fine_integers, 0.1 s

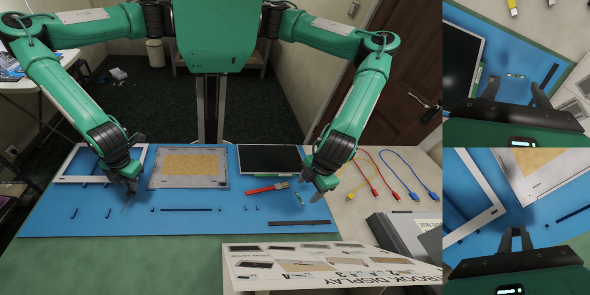R 601 -327 70, 1 0 -100, 44 90 0, 19. L 675 253 73, -1 0 -100, 99 14 -1, 68. Base. Camera 989 -106 640, -68 12 -72, 13 99 5
60089,-32749,7039,6994,30544,32,1885,67516,25273,7262,-20548,-23700,52,6773,0,0,0

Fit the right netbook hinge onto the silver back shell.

59963,-32345,9048,3442,31236,14,25,67555,25298,7332,-20561,-23717,68,6773,-6,-5,0
